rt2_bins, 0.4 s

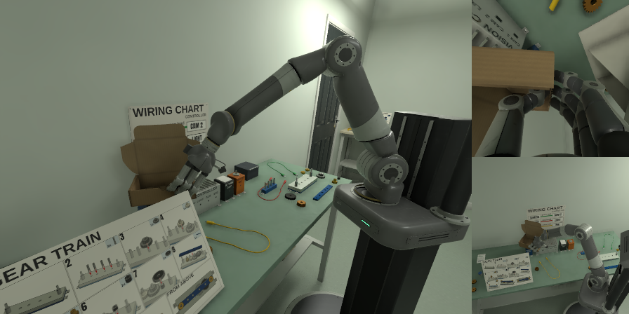R 727 -152 213, 58 1 -81, -2 100 0, 0, tips 0 -11 175, 30 10 178, 0 10 178, -30 10 178. Base. Camera 703 565 563, -23 -92 -31, -97 23 3

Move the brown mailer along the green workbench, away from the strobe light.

0 198 142 125 128 129 161 254 128 128 128 128 128 128 128 128 128 128 128 128 128 128 128
